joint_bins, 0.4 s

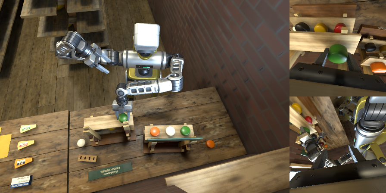R joints 154 71 -94 110 -24 99 155, 225 -207 482, 2 60 -80, -100 0 -3, 69. L joints 118 -8 -100 82 -90 80 87, 452 -123 261, 48 -1 -88, 5 100 1, 56. Torso joints 406. Base. Camera 713 -15 1119, -43 3 -90, -2 100 4

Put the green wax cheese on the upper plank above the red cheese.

128 128 128 128 128 128 128 160 123 129 124 131 124 123 131 119 128 128 128 128
